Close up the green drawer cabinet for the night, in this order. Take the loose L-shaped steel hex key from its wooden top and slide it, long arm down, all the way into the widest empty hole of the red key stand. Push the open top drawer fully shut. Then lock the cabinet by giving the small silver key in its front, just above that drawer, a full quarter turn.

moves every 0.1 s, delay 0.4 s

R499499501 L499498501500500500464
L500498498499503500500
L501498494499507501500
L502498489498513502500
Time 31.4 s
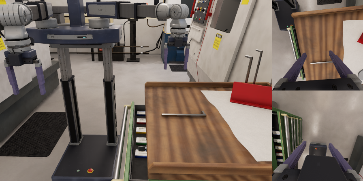C523 R410570405500600500400500502080e403507429 L546570475500600500600500498080e529507493

L502498486498517502500
R499499500 L503498484497519503500
L502498483496519503500
L503498483496519503500
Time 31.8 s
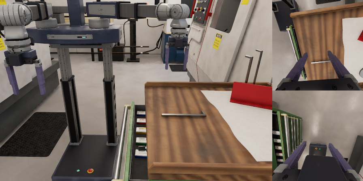C523 R410570405500600500400500502080e403507429 L547570473499600499600501492066e529507493

L502498483496520503500
L502497483496520504500
L502497484497519504500
L503497483497519504500
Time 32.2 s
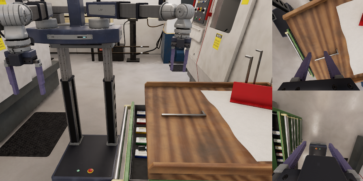C523 R411570405500600500400500502080e403507429 L548570467495600496595504468044e533507488

L503497483496519504500
L502497483496520504500
L502496484496520504500
L502496484496520504500
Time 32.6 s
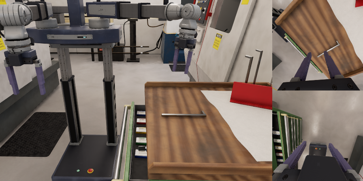C523 R410570405500600500400500502080e403507429 L549570461488599494583506445044e538507484

L503496484497519504500
L502496484497519504500
L502496484497519504500
L502496485497519504500
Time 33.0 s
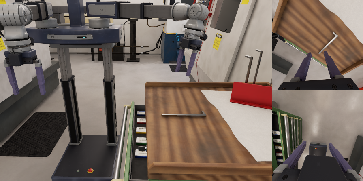C523 R410570405500600500400500502080e403507429 L551569454481598493566507425044e544507477

L503496485497519504500
L503496485497520503500
L503496486497520503500
L502496486496520503500
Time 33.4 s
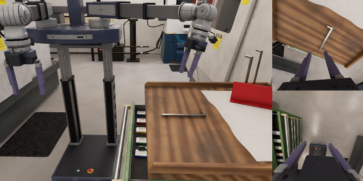C523 R411570404500600500400500502080e403507429 L552568448474597495544507411044e550507470

L502496485496519503500
L501496487496517503500
L501497490497513502500
L500497494498508501500
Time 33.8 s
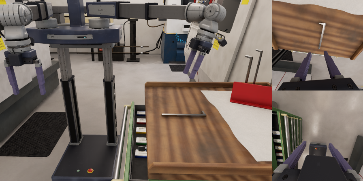C523 R411570404500600500400500502080e403507429 L554567442469595498520505402044e555507462

hold
hold
hold
hold
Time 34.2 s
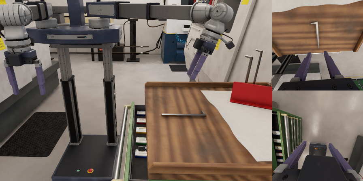C523 R411570404500600500400500502080e403507429 L555566437466594501499500400044e559507456

hold
R499500501 L499500501
R499505501e500506500 L499505501e500506500
R499512501e500514500 L499512501e500514500
R499520501e500520500 L499519501e500520500
R499526501e500524500 L499526501e498524500
R499531501e500526500 L499531501e496526500
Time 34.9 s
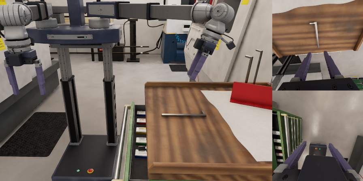C523 R411570404500600500400500502080e403507429 L555566436466594501497500400044e559507455

R499531501e500526500 L498530501e496526500
R498532501e500526500 L498530501e497526500
R498531501e500525500 L499529501e500525500
R499531501e500526500 L499530500e500526500
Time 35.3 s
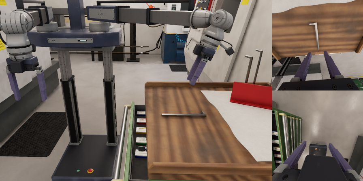C523 R411577405500600500400500502080e403514429 L555573437466594501498500400044e559514455

R499531500e500526500 L499529500e500526500
R499531500e500526500 L499529501e500526500
R499531501e500525500 L499529501e500525500
R499531501e500525500 L499529501e500525500
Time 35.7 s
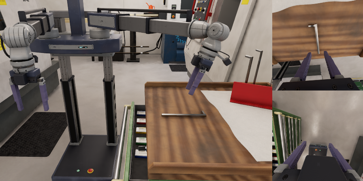C523 R410587405500600500400500502080e403524429 L554583437467595501498500400044e558524455

R499531501e500525500 L499529501e500525500
R499529501e500525500 L499527501e501525500
R499525501e500525500 L499523501e503525500
R499518501e500519500 L499516501e503519499
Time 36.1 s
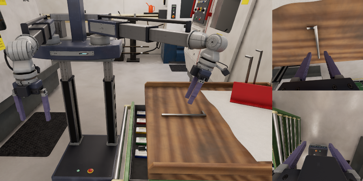C523 R411597404500600500400500502080e403534429 L555594436467594501498500400044e558534455

hold
hold
hold
hold
